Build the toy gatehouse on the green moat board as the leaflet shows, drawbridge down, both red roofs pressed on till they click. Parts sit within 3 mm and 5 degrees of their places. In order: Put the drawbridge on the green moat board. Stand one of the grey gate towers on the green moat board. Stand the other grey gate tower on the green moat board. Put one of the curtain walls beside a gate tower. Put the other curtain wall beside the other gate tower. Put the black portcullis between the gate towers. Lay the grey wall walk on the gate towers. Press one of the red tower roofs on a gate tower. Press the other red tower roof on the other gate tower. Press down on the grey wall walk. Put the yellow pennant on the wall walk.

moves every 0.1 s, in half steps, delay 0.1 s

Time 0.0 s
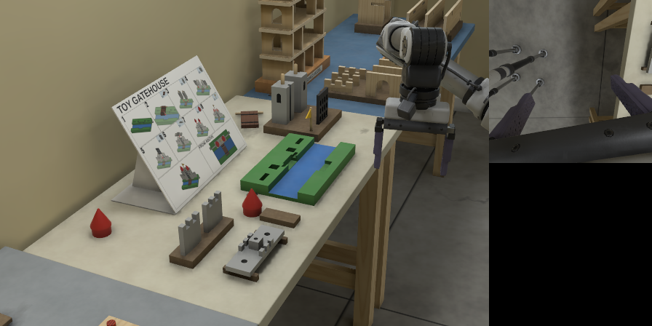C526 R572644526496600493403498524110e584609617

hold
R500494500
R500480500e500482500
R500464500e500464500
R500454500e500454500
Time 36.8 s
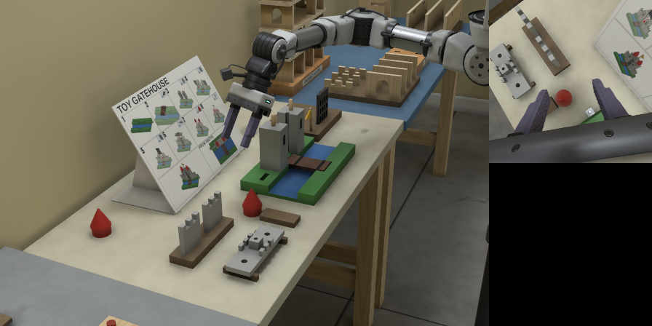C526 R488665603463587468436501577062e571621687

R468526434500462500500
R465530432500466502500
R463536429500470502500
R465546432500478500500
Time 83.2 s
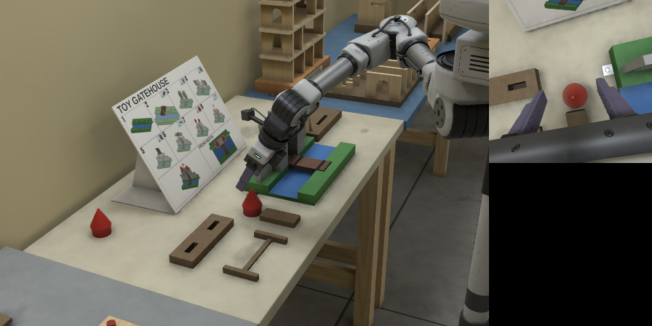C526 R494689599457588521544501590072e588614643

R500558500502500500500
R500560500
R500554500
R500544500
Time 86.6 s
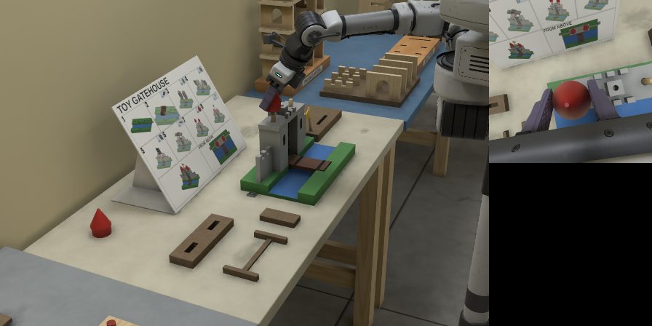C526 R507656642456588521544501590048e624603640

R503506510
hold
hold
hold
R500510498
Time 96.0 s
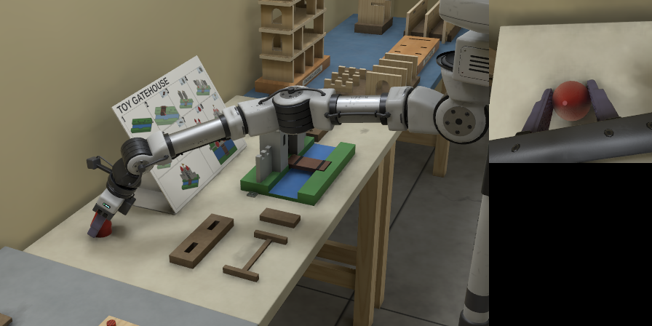C526 R405708580448585511520500598048e522638591

R508484497
R517468495
R542454498
R567446500
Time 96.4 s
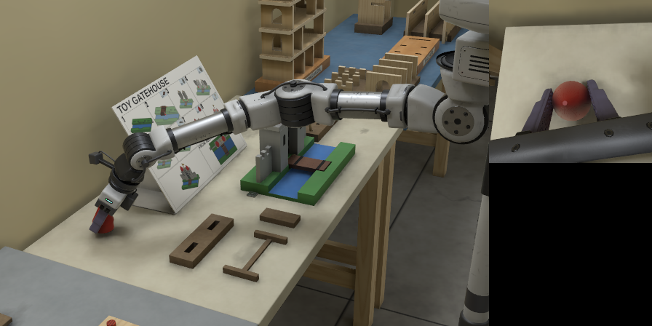C526 R408703579448585511520500598048e524635594

R583440512
R590436521500504498500
R589436529500506498500
R586436535500506498500
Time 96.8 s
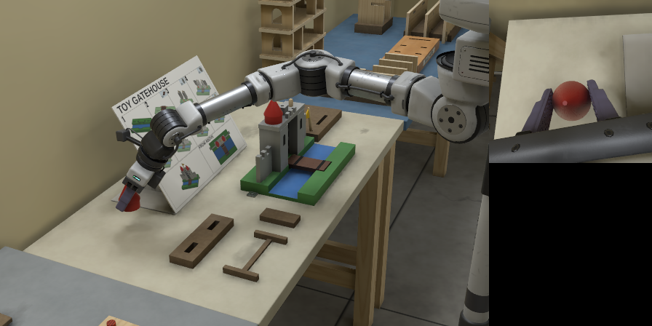C526 R425690582448585512522500597048e535624612

R586438544500506498500
R586440546500506500500
R584442548500506500500
R583444552500506498500
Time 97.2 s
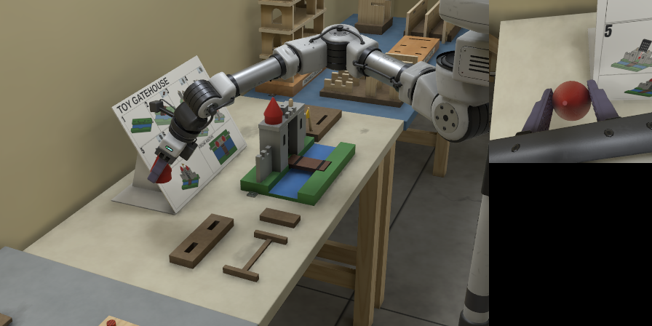C526 R444676591448584514527500596048e551613626

R583444556500506498500e587454539
R583446556e590454533
R582446558500506498500
R580448561500506500500
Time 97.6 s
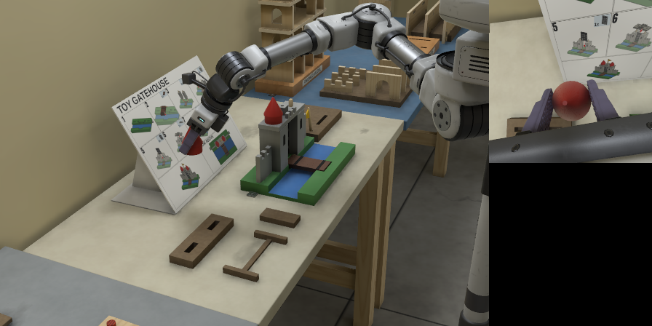C526 R461664603449585516530500595048e570604635

R581450565500506500500
R581452567500506500500
R579456567500506498500
R579460569500506498500
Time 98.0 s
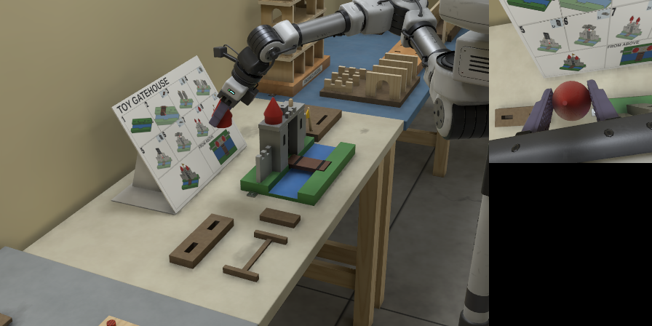C526 R479654617450585518535500594048e591598639

R578462571500506500500
R578464573500506500500
R576470577500506500500
R577476579500506500500
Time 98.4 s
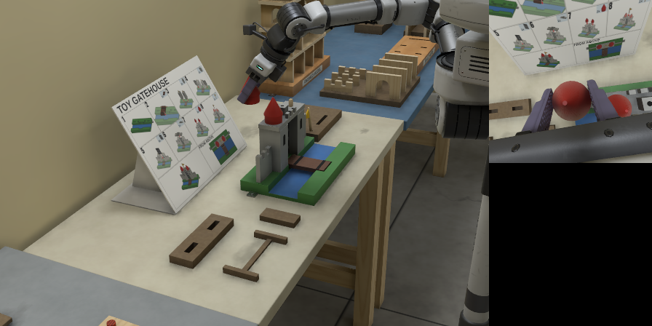C526 R494646631451585520539501592048e612596639

R575484584500506500500
R572494586500506498500
R566508587500506500500
R560524588500504500500
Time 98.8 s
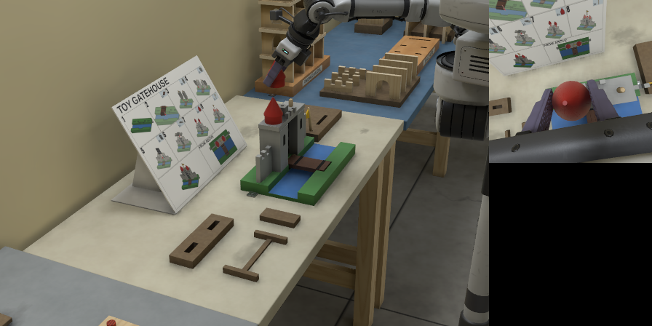C526 R512643652452585522543501590048e629599637

R547544582500504500500
R531558572
R514560552
R505548534
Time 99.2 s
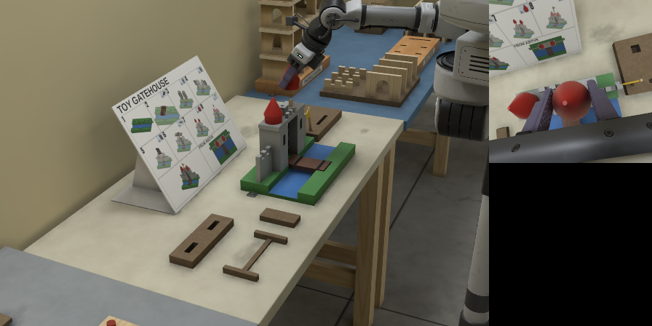C526 R520653668452585523545501589048e638608636

R502526514
R501508504
hold
hold
R498510498
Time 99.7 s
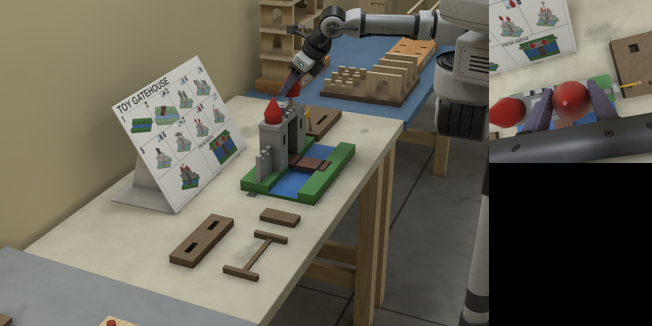C526 R521658671452585523545501589048e638612637

R498518498
R498520498
R500516500
R500518500
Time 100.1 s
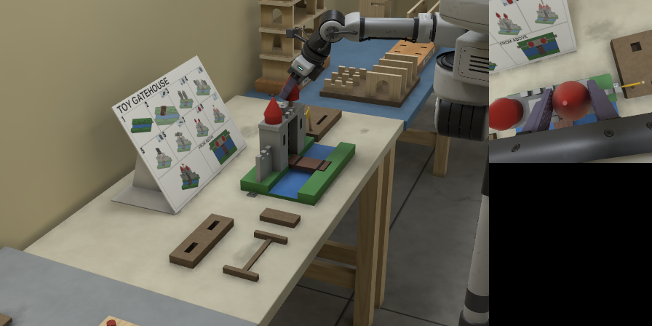C526 R520661671452585523545501589048e638613637

R500522500
R500524498
R500522498
R500520500
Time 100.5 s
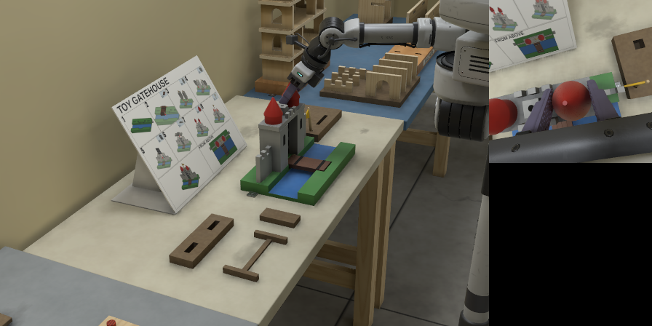C526 R520665671452585523545501589048e638615638

R500522500
R500524500
R500522500499500496500
R500516500
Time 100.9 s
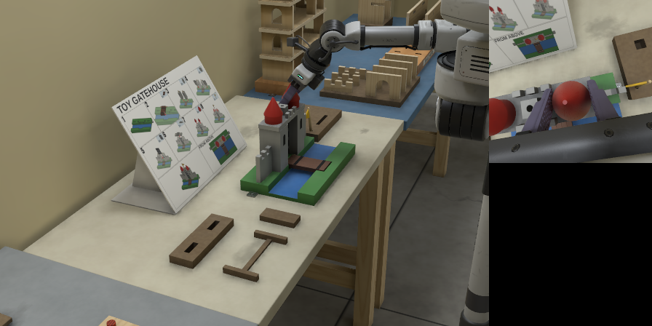C526 R520667671451584524545501589048e638616638

R500508500
R500500500
R500492500
R500490500
